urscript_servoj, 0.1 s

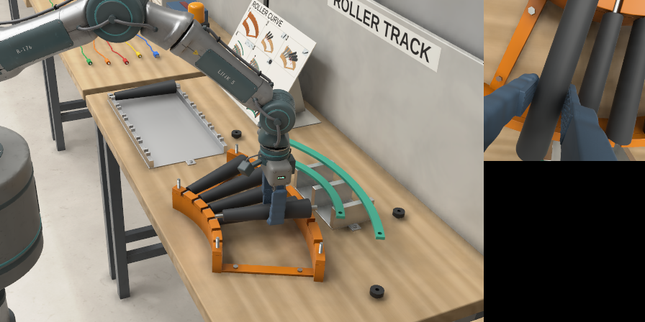R joints 43 59 70 0 51 -16, 535 -464 938, -1 1 -100, 45 89 1, 35. Torso joints 295. Base. Camera -338 -1369 1838, 56 64 -52, 77 -64 3
servoj([0.7431, 1.0319, 1.2223, 0.0032, 0.8965, -0.2807])
rq_move(156)
set_torso([0.295])
set_base([0.000, 0.000, 0.0000])

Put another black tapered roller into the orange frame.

servoj([0.7421, 1.0480, 1.2312, -0.0010, 0.8643, -0.2783])
rq_move(200)
set_base([0.000, 0.000, -0.0001])
